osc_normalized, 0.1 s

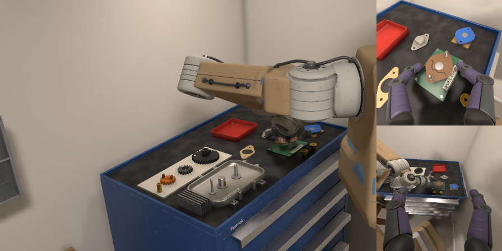R 314 57 324, 57 65 -50, 75 -66 0, 126, tips 0 -74 146, 0 74 147. L 475 249 35, 77 -13 -63, -16 -99 0, 71, tips 0 44 146, 0 -44 146. Base. Camera -776 462 634, 92 6 -39, 3 -99 -10

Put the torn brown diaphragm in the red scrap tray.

[0.000, 0.000, 0.000, 0.000, 0.000, 0.000, -1.00, 0.000, 0.000, 0.000, 0.000, 0.000, 0.000, -0.002, -0.002, -0.003, 0.000, 0.000, 0.000, -0.15, 0.000, 0.000, 0.000, 0.000, 0.000, 0.000, 0.000, 0.000, 0.000]
